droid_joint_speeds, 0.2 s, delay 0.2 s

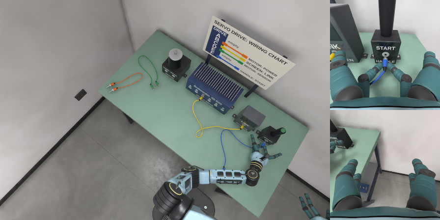R joints -19 32 28 131 53 -62 80, 480 -359 144, 83 19 -53, 22 -98 0, 112, tips 19 -66 131, 19 66 131, -19 66 131, -19 -66 131. L joints 25 -5 -52 82 -46 -62 157, 598 -40 71, 95 4 -32, 4 -100 0, 112, tips 19 86 120, 19 -86 120, -19 -12 133, -19 12 133. Torso joints 725. Base. Camera 132 296 1187, 24 20 -95, 62 -78 0

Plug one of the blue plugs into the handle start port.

[0.00, 0.00, 0.00, 0.00, 0.00, 0.00, 0.00, 0.00, 0.000, 0.000, 0.000, 0.000, 0.000, 0.000, 0.000, 0.000, 0.000, 0.000, 0.000, 0.000, 0.04, -0.02, 0.02, -0.08, 0.00, 0.04, 0.01, 0.00, 0.000, 0.000, 0.000, 0.000, 0.000, 0.000, 0.000, 0.000, 0.000, 0.000, 0.000, 0.000, 0.000, 0.000, 0.000, 0.00]
